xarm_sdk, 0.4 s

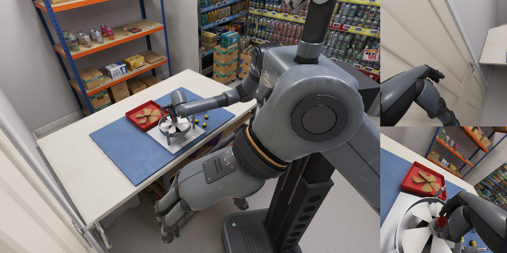R 467 -446 129, 1 0 -100, 19 -98 0, 27, tips 15 23 124, 25 66 125, 6 67 125, -14 43 56. L 429 416 615, 0 0 -100, -100 0 0, 96, tips 17 13 122, 29 -106 123, 6 -107 125, -18 -107 121. Base. Camera 459 602 946, -6 -76 -65, -99 12 -5
right.set_servo_cartesian([466.7, -445.8, 129.3, -179.9, -0.5, 10.7])
right.set_gripper_position(243)
right.move_thumb(14.7, 22.6, 123.7)
right.move_index(25.2, 65.8, 124.9)
right.move_middle(5.6, 67.3, 124.9)
right.move_ring(-13.6, 43.4, 56.0)
left.set_servo_cartesian([429.1, 416.0, 615.4, 180.0, 0.0, -90.0])
left.set_gripper_position(850)
left.move_thumb(16.9, 12.7, 121.9)
left.move_index(29.1, -106.0, 123.5)
left.move_middle(5.6, -106.9, 124.6)
left.move_ring(-18.0, -107.0, 121.0)
base.move(0.0, 0.0, 0.0)

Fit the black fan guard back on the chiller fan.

right.set_servo_cartesian([466.6, -445.3, 129.1, -179.9, -0.5, 10.7])
right.set_gripper_position(336)
right.move_thumb(15.9, 19.6, 123.7)
right.move_index(26.4, 74.4, 124.9)
right.move_middle(5.6, 73.1, 124.6)
right.move_ring(-13.4, 40.2, 64.9)
left.set_servo_cartesian([429.2, 416.1, 615.5, 180.0, 0.0, -90.0])
